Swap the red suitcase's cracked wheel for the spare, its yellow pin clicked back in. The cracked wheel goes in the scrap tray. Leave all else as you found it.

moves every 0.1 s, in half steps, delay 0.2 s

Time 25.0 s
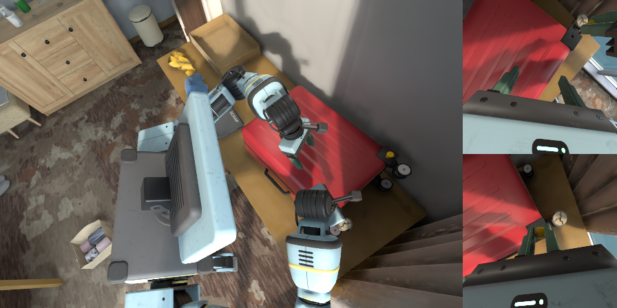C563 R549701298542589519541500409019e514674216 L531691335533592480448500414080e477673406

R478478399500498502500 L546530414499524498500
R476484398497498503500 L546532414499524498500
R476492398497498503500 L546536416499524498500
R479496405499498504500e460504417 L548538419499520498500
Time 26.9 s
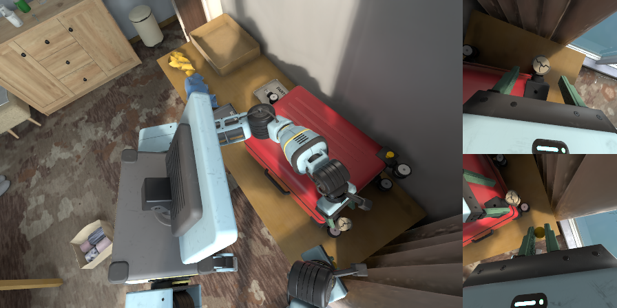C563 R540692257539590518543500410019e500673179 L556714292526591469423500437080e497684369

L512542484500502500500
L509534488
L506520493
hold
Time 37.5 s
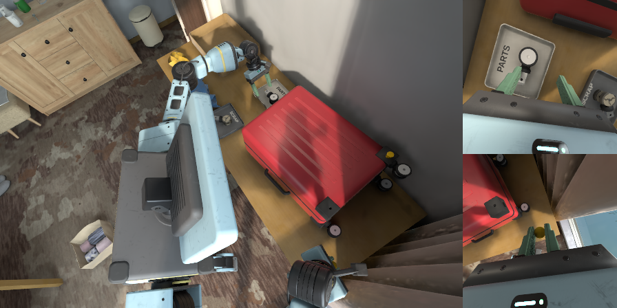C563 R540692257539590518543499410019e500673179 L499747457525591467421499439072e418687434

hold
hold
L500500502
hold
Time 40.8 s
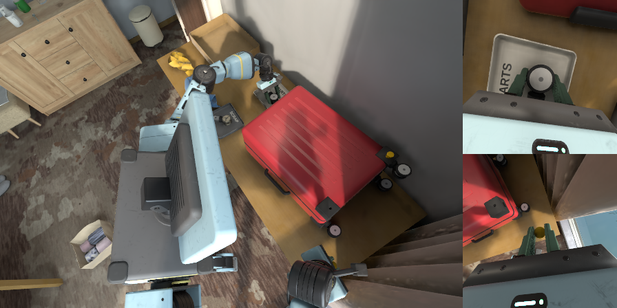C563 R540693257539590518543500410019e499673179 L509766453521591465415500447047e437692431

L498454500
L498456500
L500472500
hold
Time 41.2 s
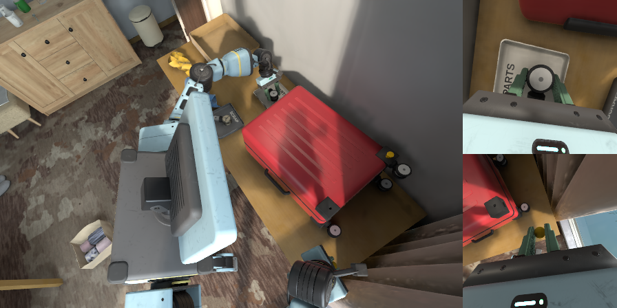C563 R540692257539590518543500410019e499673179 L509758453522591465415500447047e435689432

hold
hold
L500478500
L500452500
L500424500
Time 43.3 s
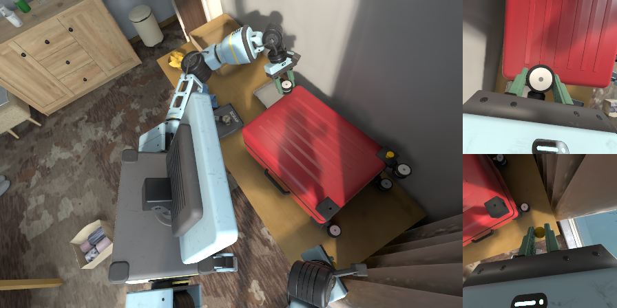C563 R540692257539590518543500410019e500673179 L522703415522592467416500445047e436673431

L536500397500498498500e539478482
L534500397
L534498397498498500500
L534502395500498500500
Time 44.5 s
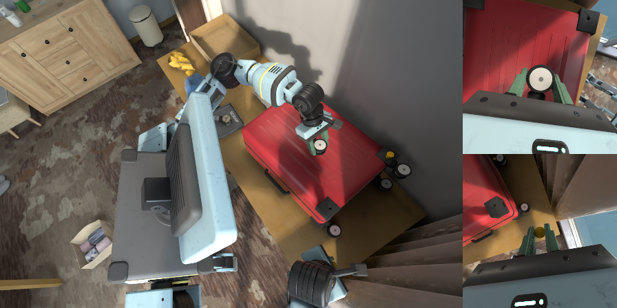C563 R540692257539590518543500409019e500673179 L545704346523592467419500442047e470661409

L534500397e547482423
L534500397
L534498397500498500500
L534498395
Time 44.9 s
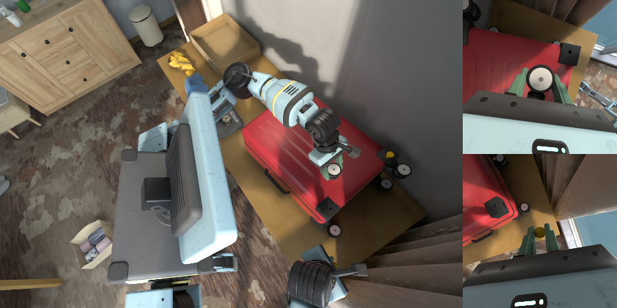C563 R540693257539590518543500409019e500673179 L553704323524591467420500440047e483658392

L534498395500498498500
L534498395
L534502397499498498500
L532522407
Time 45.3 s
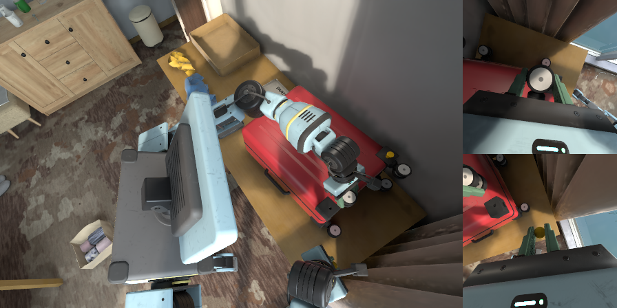C563 R540693257539590518543500409019e500673179 L560704300524592468421499439047e492658371

L526544422500498498500
L514572456
L500588490
L493580511e509528523
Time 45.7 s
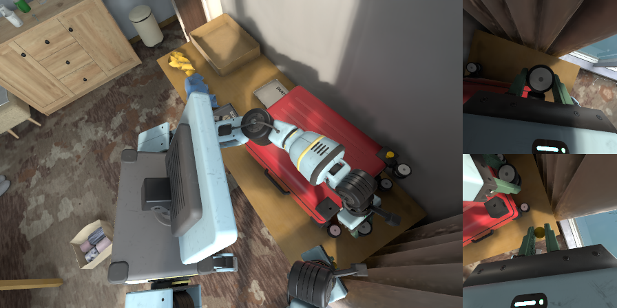C563 R540693257539590518543500409019e500673179 L567709280525592468421500438047e496663349

L493556513e503514521
L496530507
hold
hold
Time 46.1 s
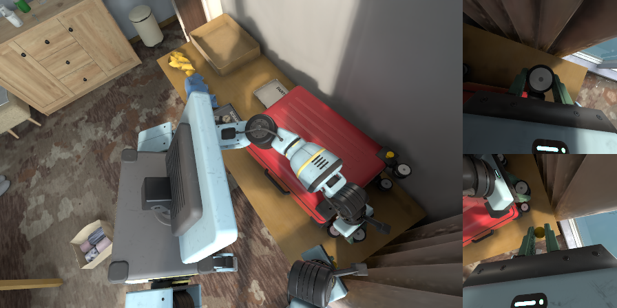C563 R540692258539590518543500410019e500673179 L566725279526591468422500438047e497669351

hold
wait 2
L493500504
L487502511
L486502515
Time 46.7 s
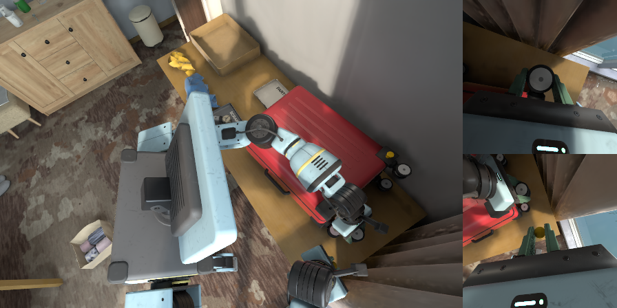C563 R540693257539590518543500410019e499673179 L566726280525591468422500438047e498670351

L486500515
L483500519
L480498526
L479498528
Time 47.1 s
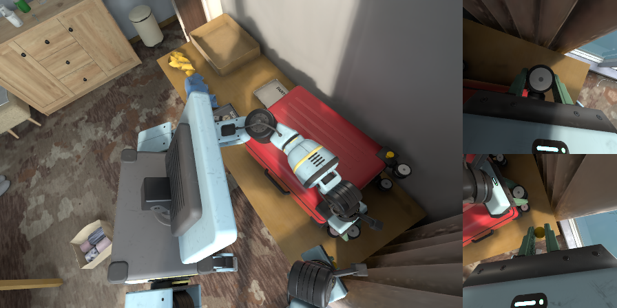C563 R540693257539590518543500410019e499673179 L563727282526591468422500438047e497669356

L480498524
L488498516
hold
hold
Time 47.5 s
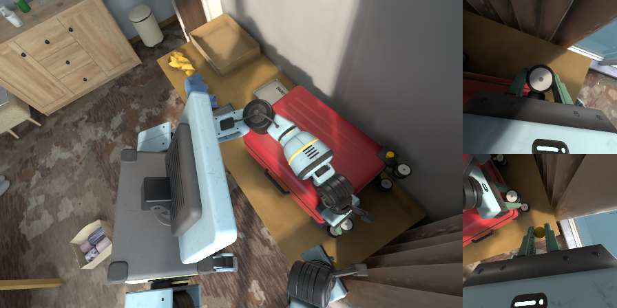C563 R540692257539590518543500410019e499673179 L559726288526591468422500438047e496667364

hold
L497498503500500500525
hold
hold
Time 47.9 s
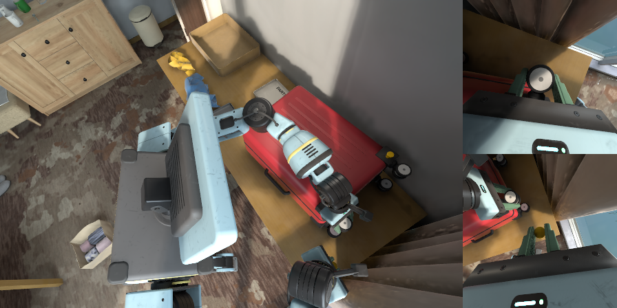C563 R540693257539590518543500409019e499673179 L559726288526591468421500438047e496667364

hold
L500502498
hold
L500498500
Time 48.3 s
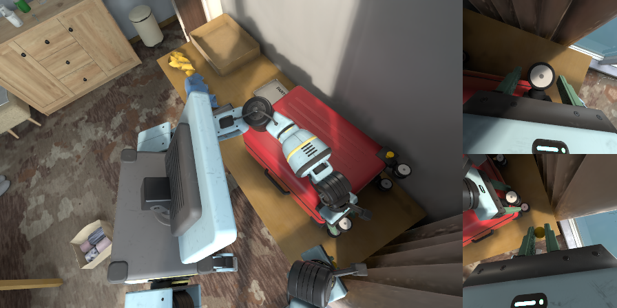C563 R540692257539590518543500410019e500673179 L558726288526591468422500438072e496666365

L494482507
L489462514
L482438523500498500500
R500500502 L475426535500496502500
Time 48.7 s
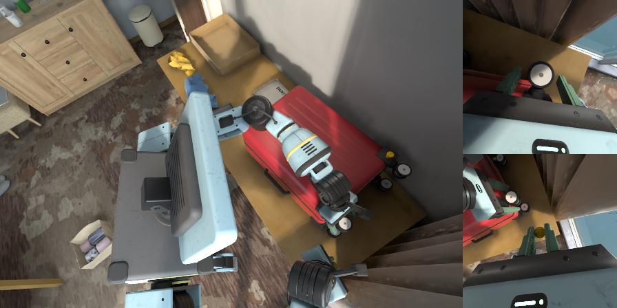C563 R540693257539590518543500410019e500673179 L558724289526591468422500438072e495666365

R504500517 L467428554500492502500
R509500539 L459444571501486502500
R514500565500502498500 L456454582502480500500e452456573
R518500582503502497500 L454460586501478502500e449460570
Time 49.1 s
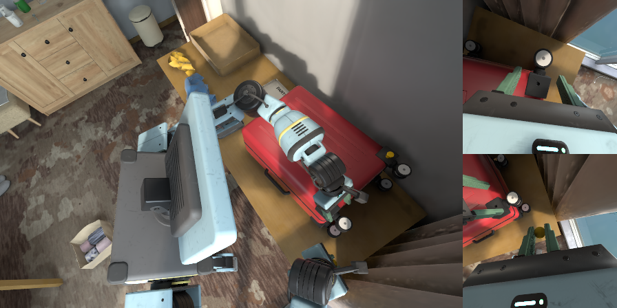C563 R541693260539590518542500409019e500673180 L552709298527591469425500434072e491658374

R522504593503502497500 L453464588501478502500e445468571
R523510598501502496500 L453464588501478502500
R521518597 L454464586500478502500
R520524593 L454464584500478502500
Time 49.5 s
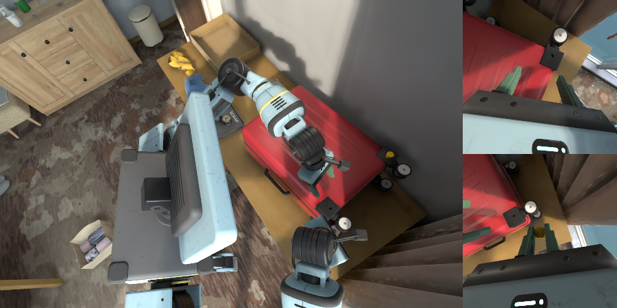C563 R545693278541589519541500409019e508671194 L542700317530592475436500423072e480649390

R518530584502500499500 L454464582501478502500e449508560
R515536569 L458466576501480502500
R510540543 L467472562501484502500e461514542
R506538520 L476480544501488502500e477516530
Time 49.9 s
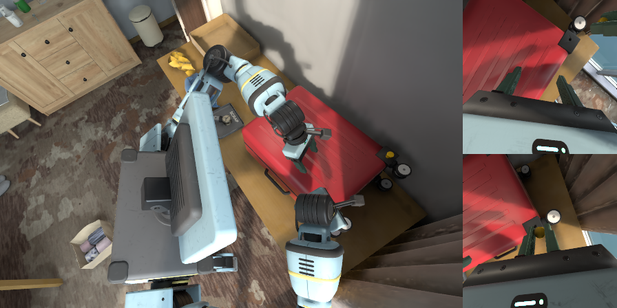C563 R549699297542589519541500409019e513672212 L531692335533592480450500413072e467648405

R503524505 L487492522e490514516
hold
hold
hold
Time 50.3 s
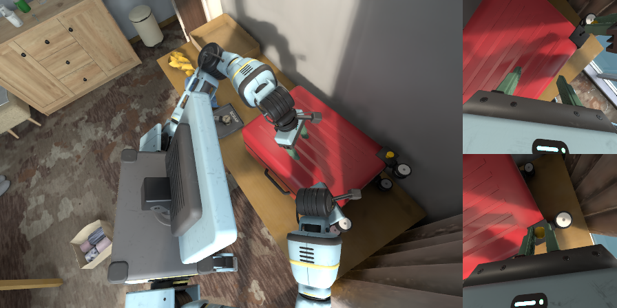C563 R550706302542589519541500409019e514675217 L527689344534593483456500410072e461651412

hold
R500508500
R500518500
R500524500
R500526500
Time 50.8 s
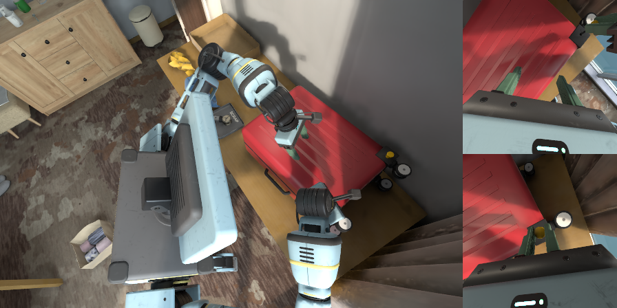C563 R550706302542589519541500409019e514676217 L527689344533593483456500410072e461651411

R500528500
R500526500
R499520498
R500514500
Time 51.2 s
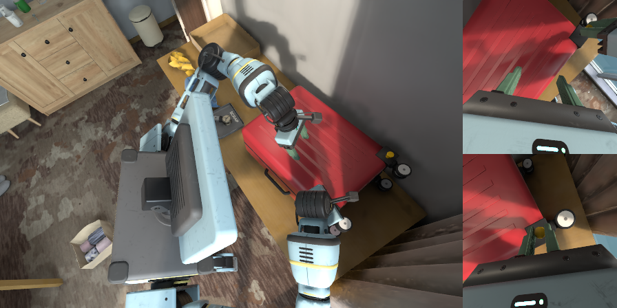C563 R550711302542589519541500409019e514679217 L527689344533593483456500410072e461651411

R500508500
hold
R500508500500500502515
hold
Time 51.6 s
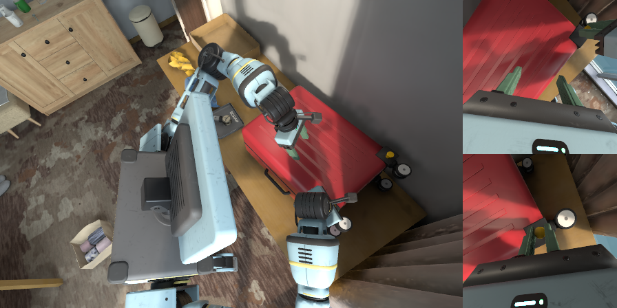C563 R550713302543588519541500409019e514680216 L527689344533593483456500410072e461651411

hold
hold
R500496500
R500486500
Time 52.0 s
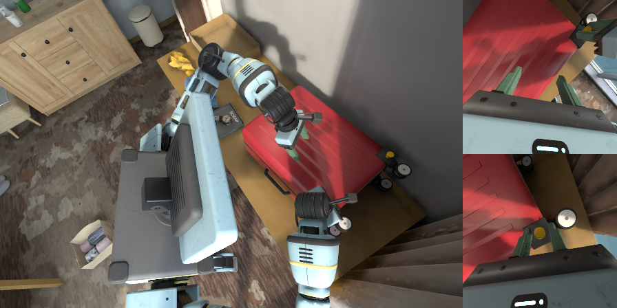C563 R550714302542589519541500409034e514680216 L527689344533593483456500410072e461651411

R502476500
R504470501
R503472503
R500482502
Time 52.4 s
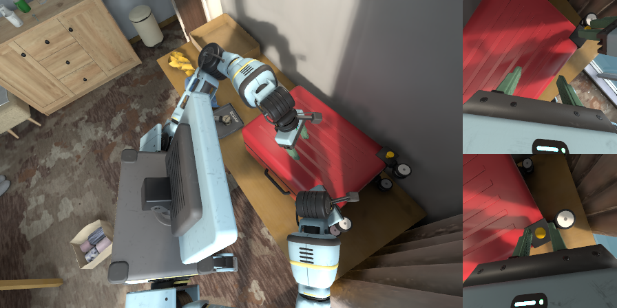C563 R550710302542589519541500409034e514679217 L527689344533593483456500410072e461651411

R500494500
hold
R500500500500500500466
R500500500
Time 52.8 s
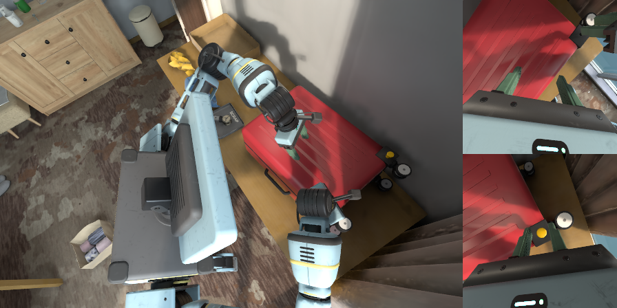C563 R550707302542589519541500409034e514677218 L527689344533593483456500410072e461651411

hold
hold
R500502500
R500512500
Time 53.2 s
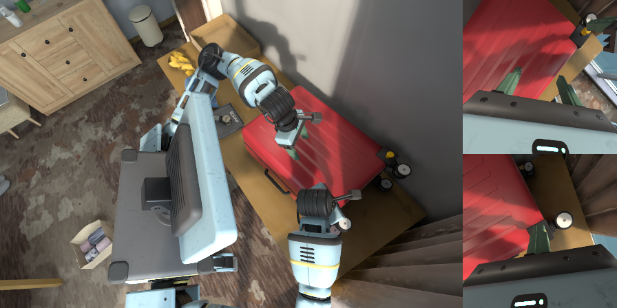C563 R550707302542589519541500409000e514677218 L527689344533593483456500410072e461651411

R500524500
R500530500
R500538500
R502548499
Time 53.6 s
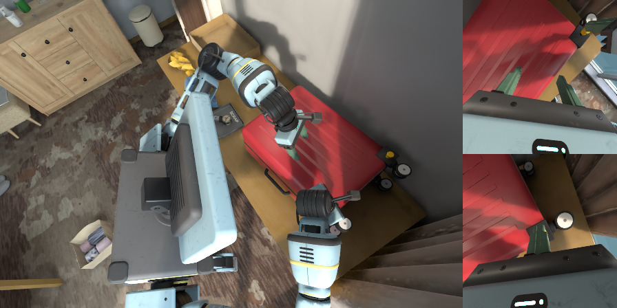C563 R550709302543588520541501409000e514678217 L527689344534593483456500410072e461651411

R502550499
R500536498
R500532498
R500522498e500500500
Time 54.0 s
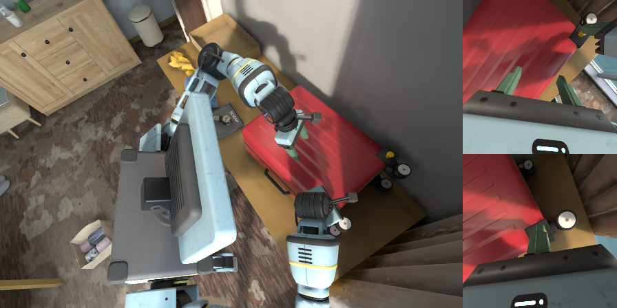C563 R550712302544588520541501409000e514680216 L527689344533593483456500410072e461651411

R500512498 L504500501
R500510498
hold
R500510498498500501500
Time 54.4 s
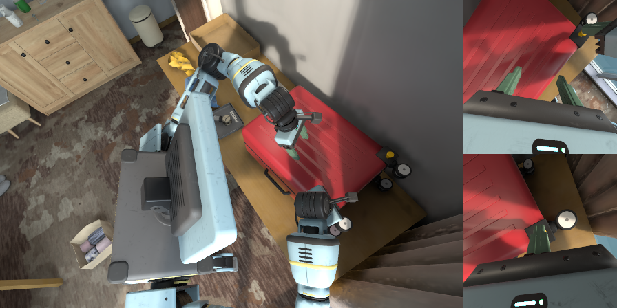C563 R550712302543588520541501409000e514679216 L527689344533593483456500410072e461651411

hold
R500506498
R500492498
R497474495500500502540
R478454489500500500540
